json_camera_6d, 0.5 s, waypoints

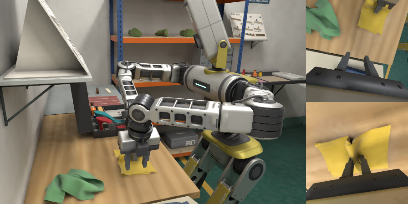R -77 218 1007, -2 96 29, -30 -29 91, 20. L -51 189 759, -12 83 55, 95 -7 31, 43. Base. Camera 531, 2 -95 -30
{"right": {"position": [-0.077, 0.218, 1.007], "rotation": [-0.955, 0.070, -0.289, -0.297, -0.286, 0.911], "gripper": 0.020}, "left": {"position": [-0.051, 0.189, 0.759], "rotation": [-0.298, -0.556, 0.776, 0.947, -0.073, 0.311], "gripper": 0.043}, "base": [0.000, 0.000, 0.000]}

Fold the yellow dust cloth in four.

{"right": {"position": [-0.069, 0.202, 1.004], "rotation": [-0.954, 0.062, -0.292, -0.297, -0.284, 0.912], "gripper": 0.040}, "left": {"position": [-0.051, 0.189, 0.759], "rotation": [-0.296, -0.557, 0.776, 0.948, -0.071, 0.310], "gripper": 0.043}, "base": [0.000, 0.000, 0.000]}
